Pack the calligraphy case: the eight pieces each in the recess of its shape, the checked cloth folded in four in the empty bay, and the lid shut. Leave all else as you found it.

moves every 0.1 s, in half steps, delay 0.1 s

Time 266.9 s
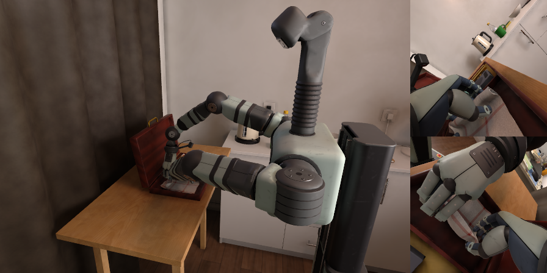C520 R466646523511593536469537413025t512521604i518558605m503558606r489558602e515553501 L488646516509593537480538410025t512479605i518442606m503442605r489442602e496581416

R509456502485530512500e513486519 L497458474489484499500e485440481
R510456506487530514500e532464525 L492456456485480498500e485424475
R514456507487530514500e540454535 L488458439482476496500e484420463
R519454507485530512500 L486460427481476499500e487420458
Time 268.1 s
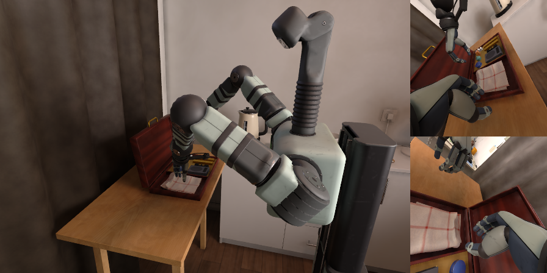C520 R474621529493600501413495451026t512520604i518559605m503559606r489559602e539529514 L479622475502600501531501405026t512480604i518441606m503441605r489441602e493536393

R512470505490522509500 L489474443485480500500
R509480504493514506500 L493482460489488499500
R507490502497508503500 L496492478494494500500
hold
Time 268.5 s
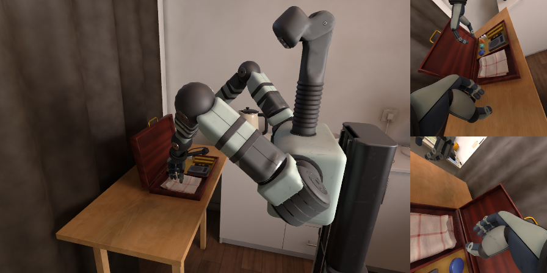C520 R476615530487599496407487465026t512520604i518559605m503559606r489559602e546525516 L476617464504600493543492410026t512480604i518441606m503441605r489441602e496529388

R499498498500500500500
L502498499
R499496498
R489480505499508504500
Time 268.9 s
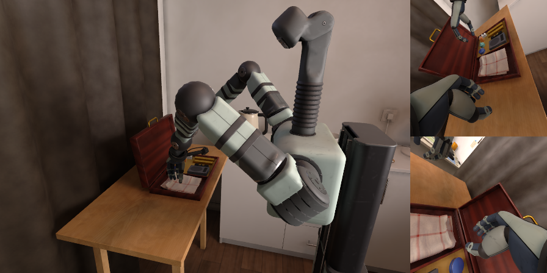C520 R475615530487599496407486465026t512520604i518559605m503559606r489559602e547525516 L476618464504600492543491410026t512480604i518441606m503441605r489441602e497528388

R475464515500516508500
R459446524499524513500
R448434529498528517500
R444428532501532518500
